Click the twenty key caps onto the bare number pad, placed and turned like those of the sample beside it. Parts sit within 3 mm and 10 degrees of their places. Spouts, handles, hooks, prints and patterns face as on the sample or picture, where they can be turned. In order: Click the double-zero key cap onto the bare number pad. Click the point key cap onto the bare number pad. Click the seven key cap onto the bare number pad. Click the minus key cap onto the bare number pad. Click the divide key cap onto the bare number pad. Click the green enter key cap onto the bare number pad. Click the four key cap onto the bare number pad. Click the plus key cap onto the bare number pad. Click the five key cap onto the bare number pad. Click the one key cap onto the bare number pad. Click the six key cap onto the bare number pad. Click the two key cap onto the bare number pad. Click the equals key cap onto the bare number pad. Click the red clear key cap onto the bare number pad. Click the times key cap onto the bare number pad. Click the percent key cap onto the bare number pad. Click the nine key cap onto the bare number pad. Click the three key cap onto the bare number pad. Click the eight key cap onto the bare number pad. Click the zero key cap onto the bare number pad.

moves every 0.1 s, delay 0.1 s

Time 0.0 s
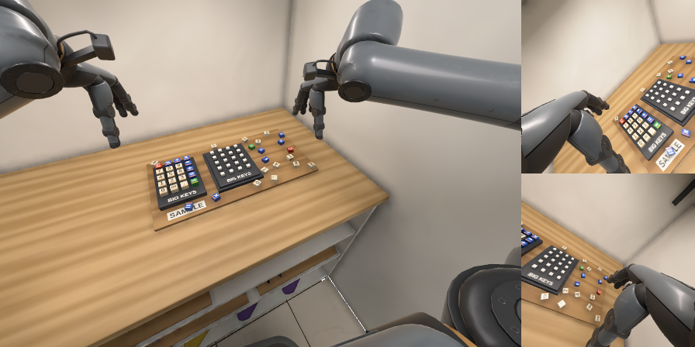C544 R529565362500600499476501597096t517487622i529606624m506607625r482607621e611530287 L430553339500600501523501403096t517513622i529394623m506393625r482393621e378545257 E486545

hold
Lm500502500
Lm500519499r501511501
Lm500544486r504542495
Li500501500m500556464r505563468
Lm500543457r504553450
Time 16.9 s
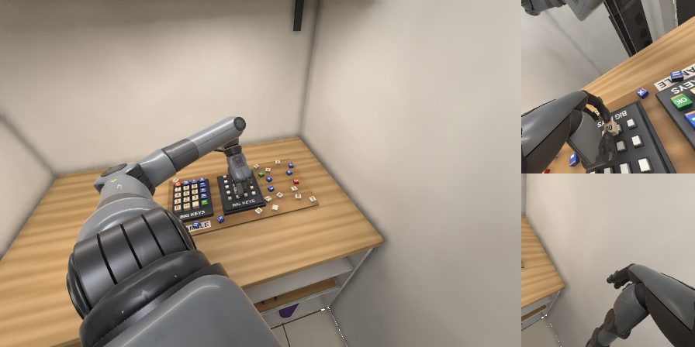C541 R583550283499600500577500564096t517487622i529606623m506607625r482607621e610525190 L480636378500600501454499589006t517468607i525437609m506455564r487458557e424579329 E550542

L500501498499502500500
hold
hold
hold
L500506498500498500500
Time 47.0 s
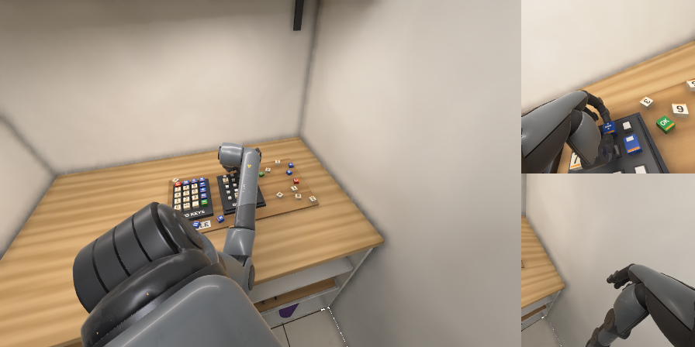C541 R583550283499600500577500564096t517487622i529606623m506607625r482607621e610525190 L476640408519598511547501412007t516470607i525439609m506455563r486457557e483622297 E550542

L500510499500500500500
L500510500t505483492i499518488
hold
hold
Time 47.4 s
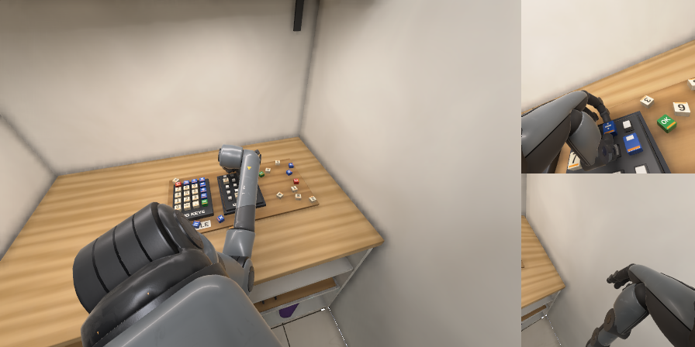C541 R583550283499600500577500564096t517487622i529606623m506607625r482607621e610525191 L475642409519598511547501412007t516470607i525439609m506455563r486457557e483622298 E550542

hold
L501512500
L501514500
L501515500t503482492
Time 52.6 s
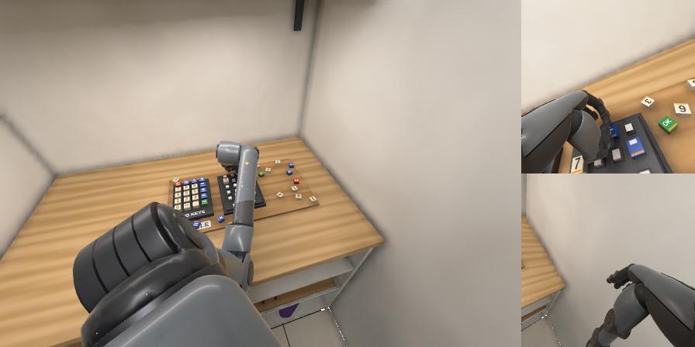C541 R583550283499600500577500564096t517487622i529606623m506607625r482607621e610525190 L475640410520598508545498411000t519454602i525443607m506456567r487459559e482622300 E550542

Lt499504503i500505499m500500497r500499498
Lt499505504i500504499m500499498r500499498
Lt499506505i500503500m500499500r500499499
Lt499507505i500502500m500500502r500500501
L502507496t498507505m500501503r500500503
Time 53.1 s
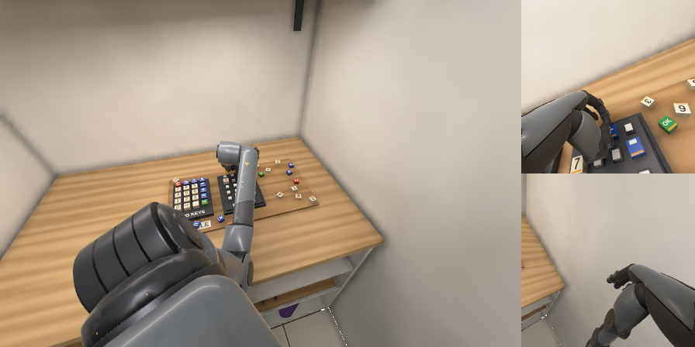C541 R583550283499600500577500564096t517487622i529606623m506607625r482607621e610525190 L475641410519598508545498411000t519455602i525443608m506455565r487458557e482622300 E550542

L502503497m500501503
L501498498t498509505i500499500m500500504r500501503
L504493498498499501500t498514505i500494500m500500506r500501505
L519492501494490506500t499516504i501491500m500500506r500501507e509492513
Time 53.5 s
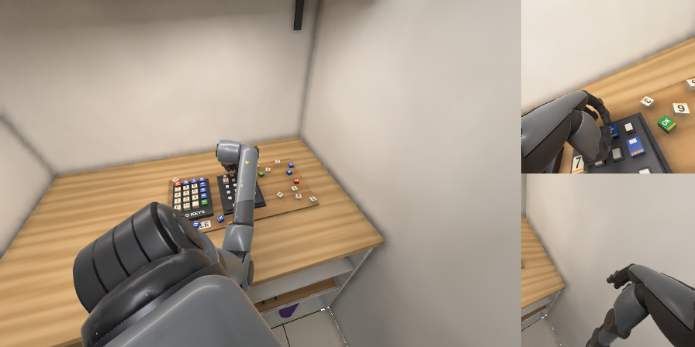C542 R583550283499600500577500564096t517487622i529606623m506607625r482607621e610525190 L476639408519598506546496411000t518463606i525440609m506456569r487459561e483621300 E550542

L535493506490480512500t500513503i501491500m500500505e519484525
L543497509488475518500m500500503e527475534
L545501510488474520500t500504500i500498500e531468539
L537503508491477518500
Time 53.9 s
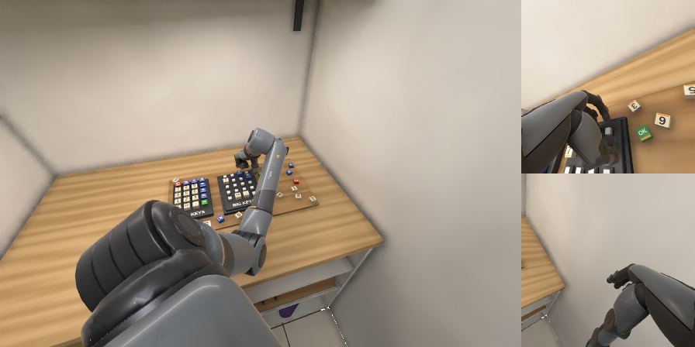C541 R583550283499600500577500564096t517487622i529606623m506607625r482607621e610525190 L492638411497600492573497432015t517475609i526432609m506456575r487459567e493612313 E550542

R499500500 L526504505494483514500
L513503502497491508500
L504501500
hold
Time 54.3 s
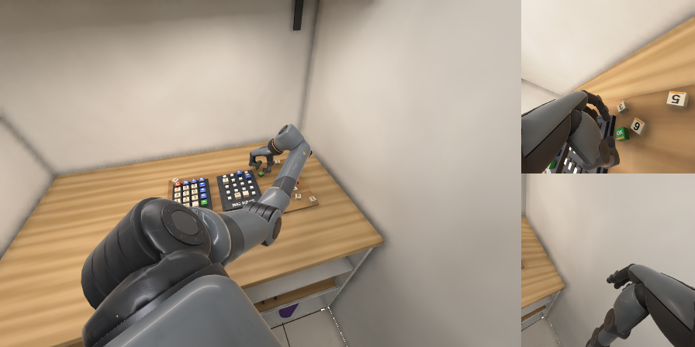C541 R583550283499600500577500564096t517487622i529606623m506607625r482607621e610525190 L499639413485598486583505445015t517476608i526432609m506456575r487459567e499603321 E550542

hold
hold
L502501500
hold
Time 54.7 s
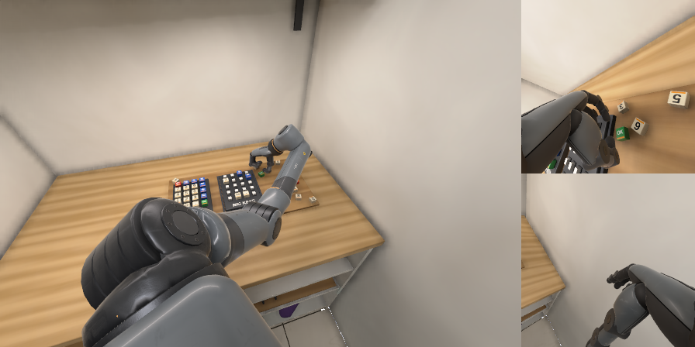C541 R583550283499600500577500564096t517487622i529606623m506607625r482607621e610525190 L499639412485598486583504445015t517476608i526432609m506456575r487459567e499603321 E550542

L500504500500501500500
L500511499500502500500
L501516499
L501517500
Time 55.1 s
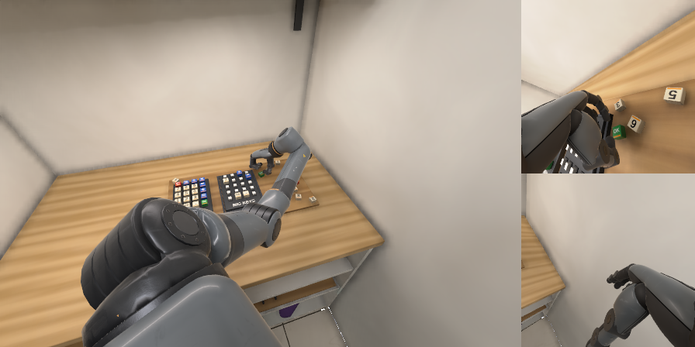C541 R583550283499600500577500564096t517487622i529606623m506607625r482607621e610525190 L499643412485598486582504443015t517476608i526432609m506456575r487459567e499604320 E550542

L500514500t500495500i500505500
L499508500i499510500
L499504500i500505500
Li500505500
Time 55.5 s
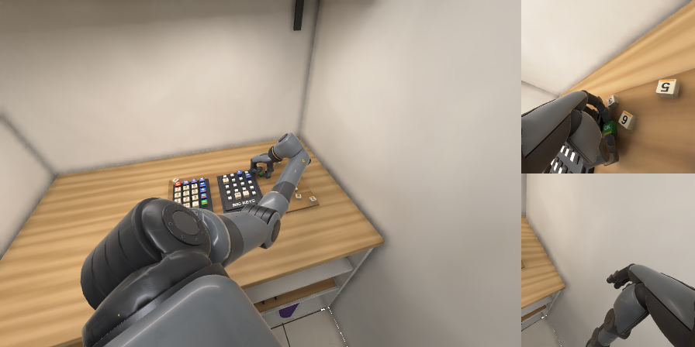C541 R583550283499600500577500564096t517487622i529606623m506607625r482607621e610525190 L499647413485598486582505443009t517472608i525438609m506456575r487459567e498604320 E550542

L500501499t501495497i500506496m500500499r500500499
Lt502487494i499513492m500500497r500500497
L500500500t503479489i499519486
L500496500t503480491i499519488m500500497r500500497
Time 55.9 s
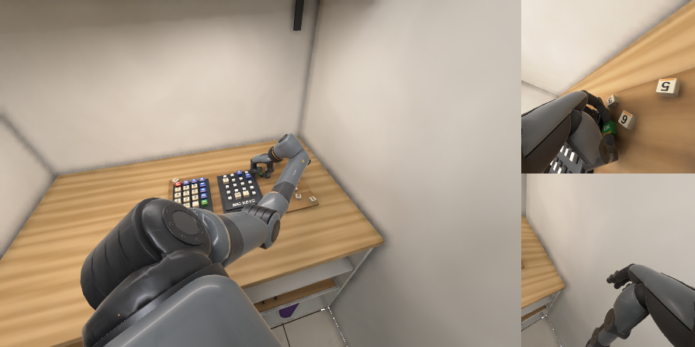C541 R583550283499600500577500564096t517487622i529606623m506607625r482607621e610525190 L499647412485598486582504443007t518471607i525439609m506456572r487459564e498605320 E550542

L499490494500503500500t503478490i498521487m500500497r500500497
L496482481500509500500m500500497
L493477468500515500500m500500497r500500497
R500499498 L490474458500519500500t503479490m500500497r500500497
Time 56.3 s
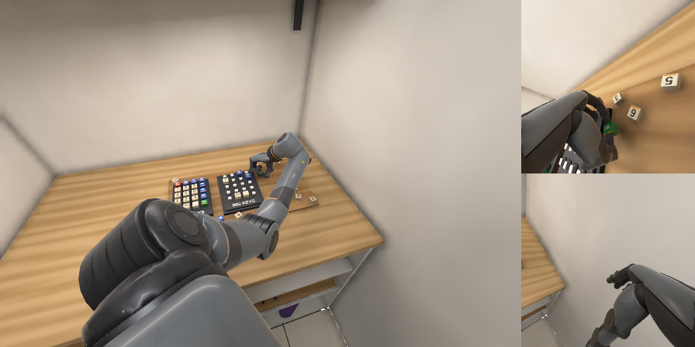C542 R583550283499600500577501564096t517487622i529606623m506607625r482607621e610525190 L497640405484598488575504434007t517471608i525439610m506456569r487459561e496612311 E550542

L489479453499521500500
L488491452499522501500t503481491i499520487m500500497r500499497e475526450
L489501459500519501500i499519487m500500497e465521459
L492504471499513500500t502482491e465514474
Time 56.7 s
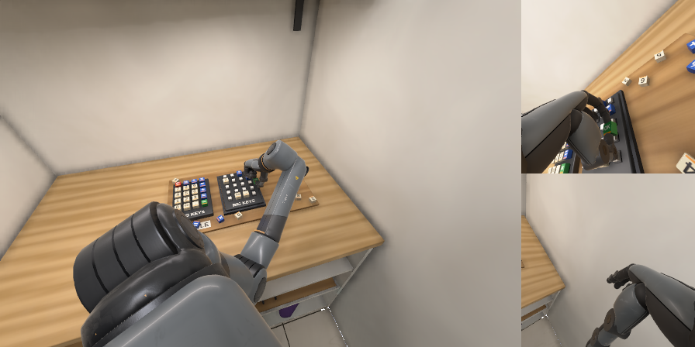C541 R583550283499600500577501564096t517487622i529606623m506607625r482607621e610525190 L492635386480598494551505414007t517471608i525439610m506456565r487458558e485623291 E550542

L496504483499508500500m500499498r500499499e475507487
hold
L500501499
L500500500499500500500
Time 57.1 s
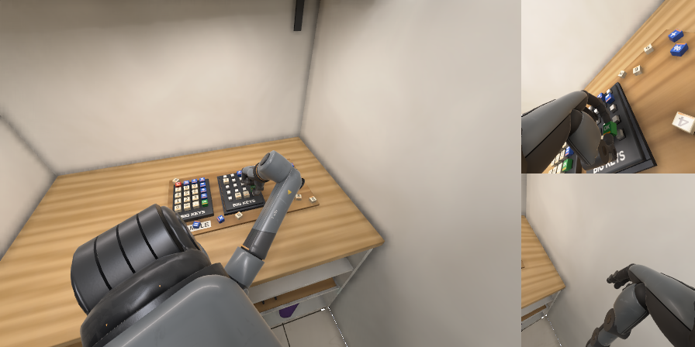C541 R583550283499600500577500564096t517487622i529606623m506607625r482607621e610525190 L491636381480598495545505411007t516470607i525439610m506455563r486457557e479625287 E550542

L500500500t504483492i499518488
hold
hold
Lt503483492
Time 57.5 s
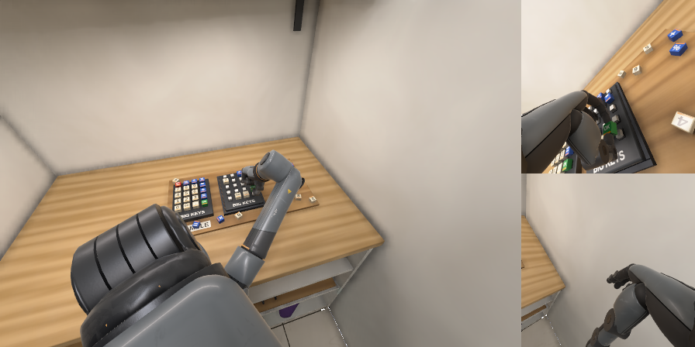C541 R583550283499600500577500564096t517487622i529606623m506607625r482607621e610525190 L491636381480598494545504411007t517471607i525439610m506455563r486457557e479625287 E550542

hold
L500501499501498500500
L501502498504494501500
L502504498505492502500
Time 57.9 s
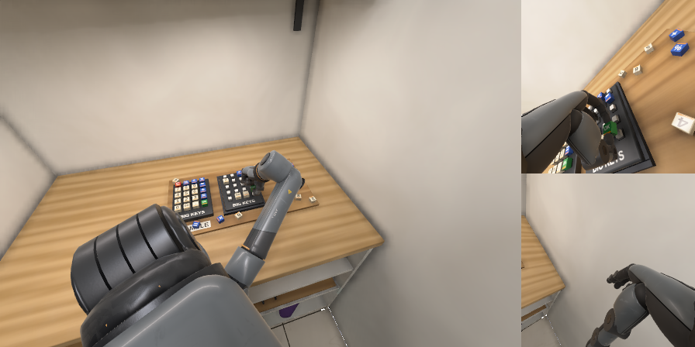C541 R583550283499600500577500564096t517487622i529606623m506607625r482607621e610525190 L491637381480598496548506413007t517471607i525439610m506455563r486457557e479625286 E550542

L502506498504492503500
L501507498503494502500
L501508499e495501500
L500508500e490502502
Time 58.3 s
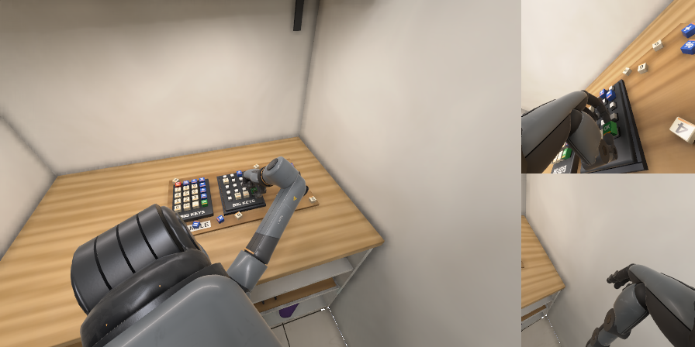C541 R583550283499600500577500564096t517487622i529606623m506607625r482607621e610525190 L492640381477597499555512418007t517471607i525439610m506455563r486457557e479626286 E550542

L499508500e490501502
L499510500e491501501
L500511500e490501501
L500512500e492501501
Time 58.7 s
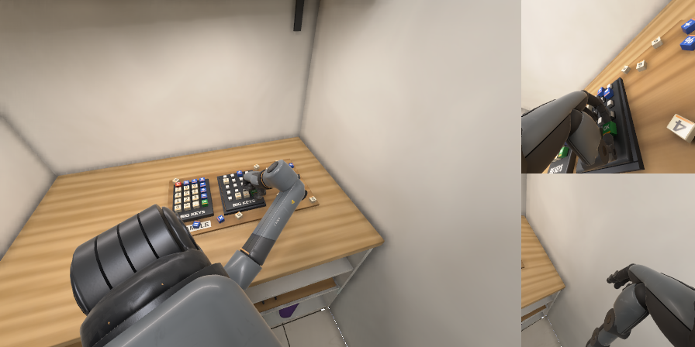C541 R583550283499600500577500564096t517487622i529606623m506607625r482607621e610525190 L492641381477597500555513418007t516470607i525439609m506455563r486457557e475626287 E550542

Lt504481492i498520486e496501499
Lt504480491i498520487
Lt504479491i498521487
hold
L500509500t502488496i499513494
L500504500t500499500i500502500
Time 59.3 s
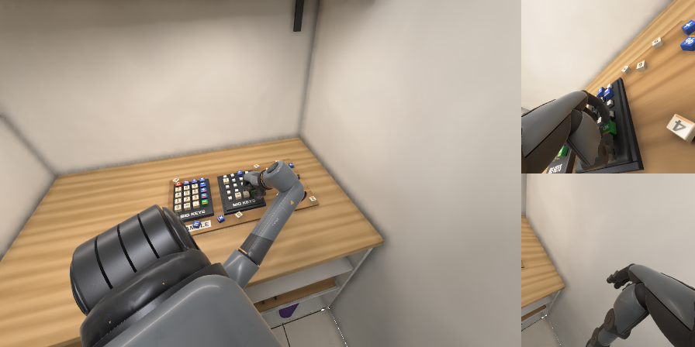C541 R583550283499600500577500564096t517487622i529606623m506607625r482607621e610525191 L492641381478597500555513418007t516470606i525439609m506455563r486457557e474626288 E550542

L500500500t500501500i500499500
L500499500t500502500i500498500
L501496500t500503501i500497500
L501492500500499500500t500504501i500497500
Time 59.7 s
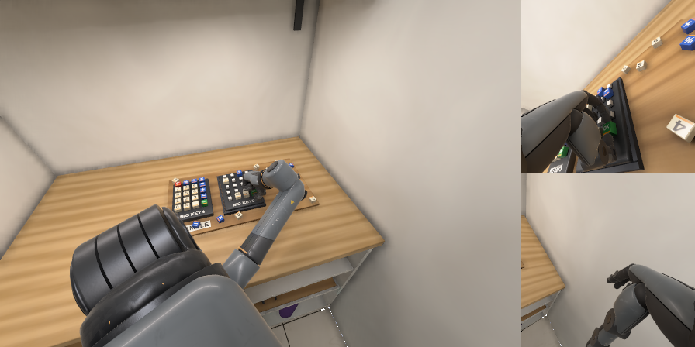C541 R583550283499600500577500564096t517487622i529606623m506607625r482607621e610525190 L492641380477597499555512418009t516472607i525437609m506455563r486457557e474626287 E550542

L509488501501495498500t500503500i500496500
L524488501503489494500i500496500m500501503r500501502
L538492501504482491500t501500500m500501507r500501505
L546499501504478489500m500502507r500501505
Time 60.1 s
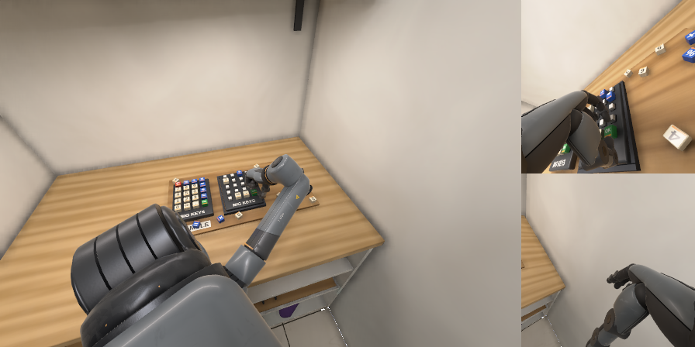C541 R583550283500600500577500564096t517487622i529606623m506607625r482607621e610525190 L499637381484599499565510425015t516475607i526433609m506456565r487458558e484624291 E550542

L544505501503479489500m500500507r500501506e530488515
L534508501502483491500t501500500m500500505r500501505e517490514
R498500501 L520506501501489494500r500501504e511493508
hold
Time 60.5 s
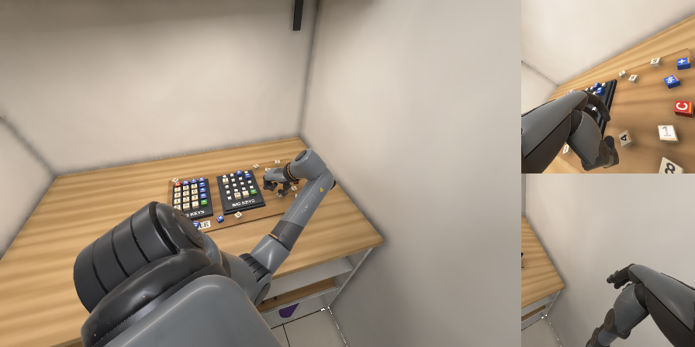C541 R583550283499600500577500564096t517487622i529606623m506607625r482607621e610525190 L516639381498600500584502446014t517475607i526432609m506457573r487460565e494619296 E550542

L502501500500499499500m500500501r500500501
Lr500500501
hold
R501500499
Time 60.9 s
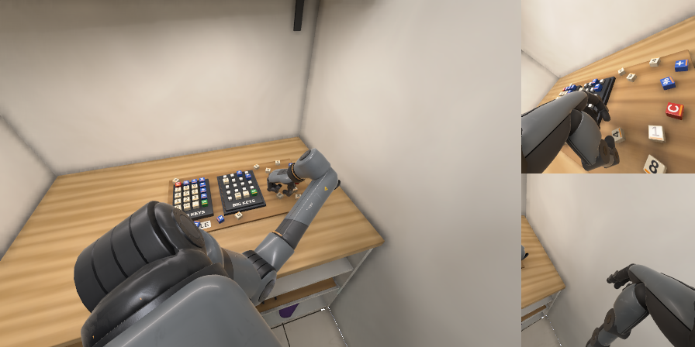C541 R583550283499600500577500564096t517487622i529606623m506607625r482607621e610525190 L517639381500600501586501448014t517475607i526432609m506457575r487460567e494619296 E550542

L500500500
hold
hold
L500507499
L499514498
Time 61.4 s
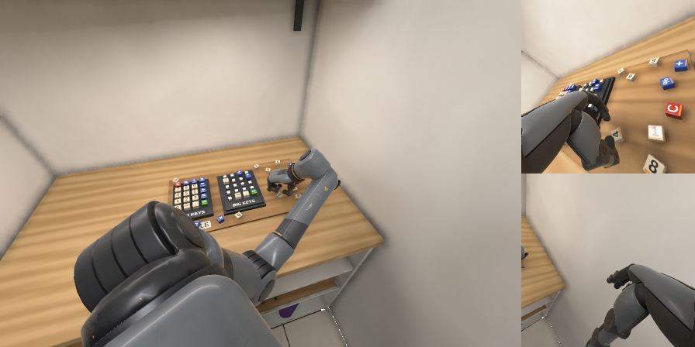C541 R583550283499600500577500564096t517487622i529606623m506607625r482607621e610525190 L518640381500600501586501448014t517475607i526432609m506457575r487460567e494619295 E550542

L499517499e492504498
L500515500t500497500i500503499e488504503
L499511500t500495500i500506499
L499506500
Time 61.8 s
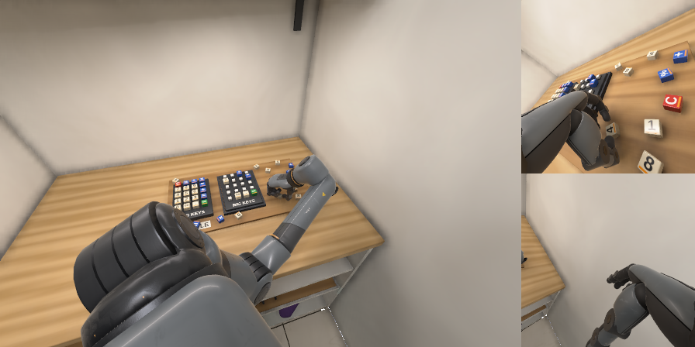C541 R583550283499600500577500564096t517487622i529606623m506607625r482607621e610525190 L517646381499600501586501448013t517474607i526433609m506457575r487460567e491621295 E550542

Li500505500
Lt500503500i500500501
Lt501495498i500507497m500500499r500500499
L500500500t502486494i499514492m500500497r500500497
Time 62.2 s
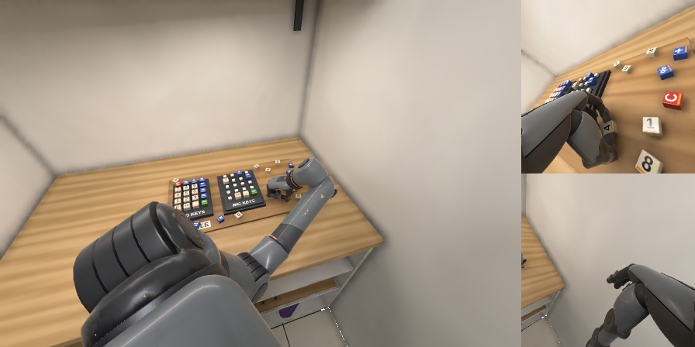C541 R583550283499600500577500564096t517487622i529606623m506607625r482607621e610525190 L517647381500600501586501448009t517472607i525437609m506457575r487460567e491621295 E550542

L500497500t503479491i499519488
L499493500500501500500m500500497r500500497
L496485501500505500500t503479490i498520488m500500497r500500497
L490478502500512500500i498521487m500500497r500500497
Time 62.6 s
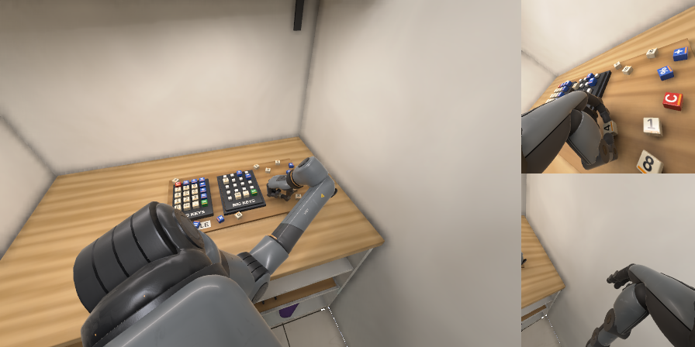C541 R583550283499600500577500564096t517487622i529606623m506607625r482607621e610525190 L517645381500600500585500447006t517470607i525438609m506457571r487460563e490621295 E550542

L480474504500524500500m500500497r500500497
L470476506500535500500m500500497r500500497e457510495
R498499500 L462485507500542500500e432509498
L460495507499546500500t503480490i498519487m500500497r500499497e420503497
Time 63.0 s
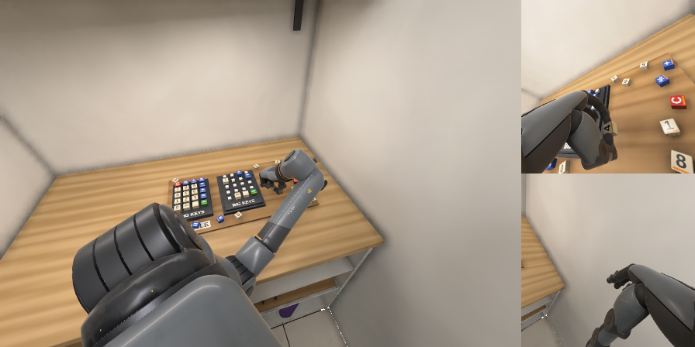C541 R583550283499600500577501564096t517487622i529606623m506607625r482607621e610525190 L507635383500600501557501418006t517470608i525439609m506456567r487460560e471625294 E550542

L460500507499549499500e424496492
R500500500 L461500508499549499500t504481491i499519488m500500497
L460499508500549499500t504482491m500499498r500499499
L459499508500548499500i499518488
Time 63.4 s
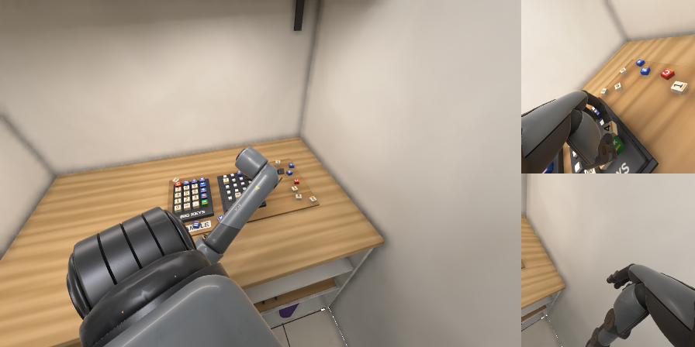C541 R583550283499600500577500564096t517487622i529606623m506607625r482607621e610525190 L490635386499600500488500401006t516470608i525439609m506456564r487459557e442621292 E550542

L459500508500548499500r500498499
L459500509499547498500
L465500508499540498500
L472502506500532498500
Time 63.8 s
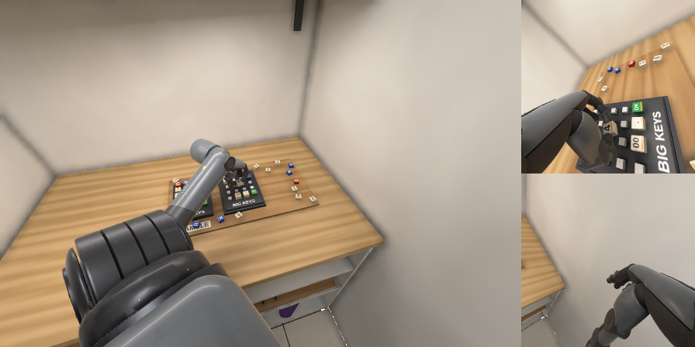C541 R583550283499600500577500564096t517487622i529606623m506607625r482607621e610525190 L474635390499600500426499432006t517470608i525439609m506456563r486457556e424610296 E550542

L482504504500520499500
L490504503500511499500
L496503501500504500500
hold
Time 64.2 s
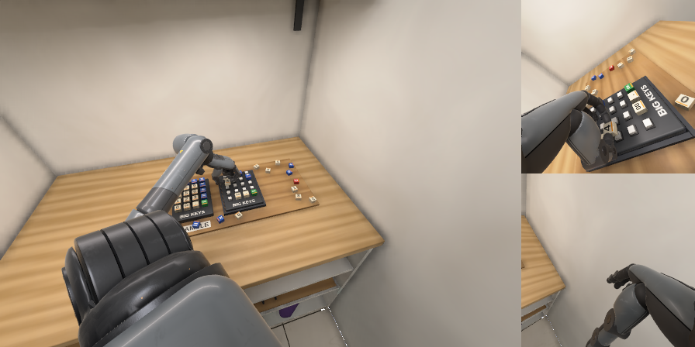C541 R583550283499600500577500564096t517487622i529606623m506607625r482607621e610525190 L467636391500600501411500455006t517470608i525439609m506455563r486457556e422607299 E550542

hold
hold
hold
L499505499501497498500
L498511499501494497500
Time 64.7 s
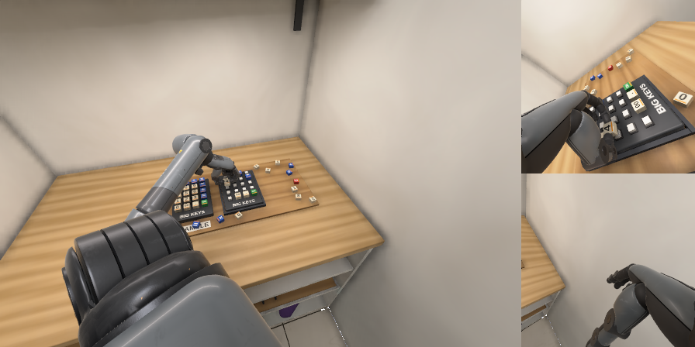C541 R583550283499600500577500564096t517487622i529606623m506607625r482607621e610525190 L467637391501600501412501453006t517470608i525439609m506455563r486457556e422607298 E550542

L498511499501496498500
L499509499
L500508500
L500508500
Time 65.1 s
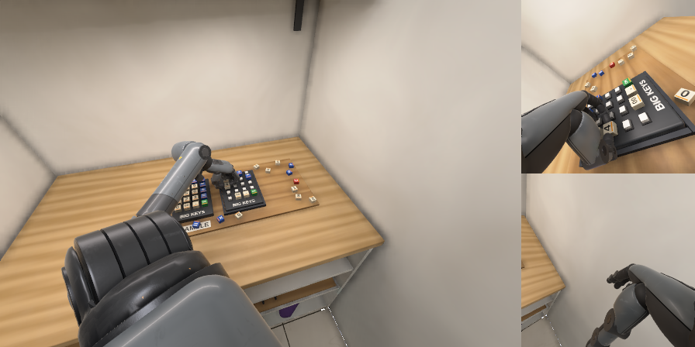C541 R583550283499600500577500564096t517487622i529606623m506607625r482607621e610525190 L467641391503600502413504450007t517470607i525439609m506455563r486457556e423609296 E550542

L500509500
L500512500
L500512500t504480491i499519488
Lt503479490i498520488
